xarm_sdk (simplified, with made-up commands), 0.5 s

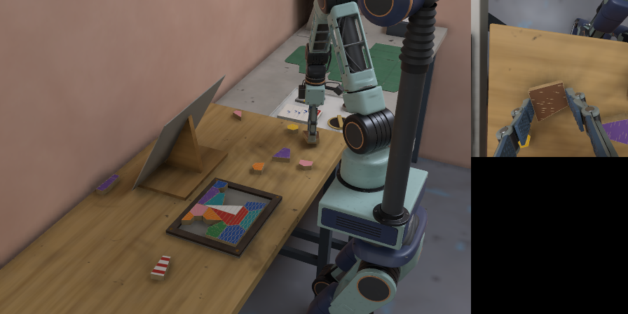R 300 -319 45, 0 0 -100, -39 92 0, 54. Base. Camera -300 1390 1086, 39 -75 -54, -89 -46 -1
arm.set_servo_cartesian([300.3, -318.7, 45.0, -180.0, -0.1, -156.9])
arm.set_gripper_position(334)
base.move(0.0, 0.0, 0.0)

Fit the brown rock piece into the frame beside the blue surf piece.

arm.set_servo_cartesian([303.3, -220.0, 69.8, -180.1, 0.0, -141.4])
arm.set_gripper_position(299)
base.move(0.2, 0.2, 0.0)
